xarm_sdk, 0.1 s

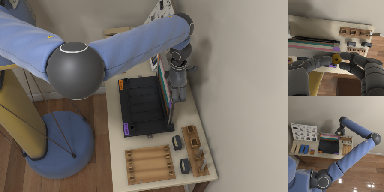R 733 -451 1147, 0 0 -100, -3 -100 0, 19, tips 0 -22 158, 15 19 160, -15 19 160. Base. Camera 455 -1075 2066, 13 57 -81, 97 -22 0
arm.set_servo_cartesian([732.7, -450.8, 1147.0, 180.0, -0.1, -1.9])
arm.set_gripper_position(105)
arm.move_thumb(0.0, -21.9, 157.8)
arm.move_index(15.2, 19.3, 160.1)
arm.move_middle(-15.2, 19.5, 159.8)
base.move(0.0, 0.0, 0.0)

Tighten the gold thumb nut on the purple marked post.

arm.set_servo_cartesian([731.7, -450.8, 1140.6, 180.0, -0.1, -2.4])
arm.set_gripper_position(24)
arm.move_thumb(0.0, -7.0, 149.4)
arm.move_index(15.2, 4.7, 152.6)
arm.move_middle(-15.2, 6.0, 152.8)
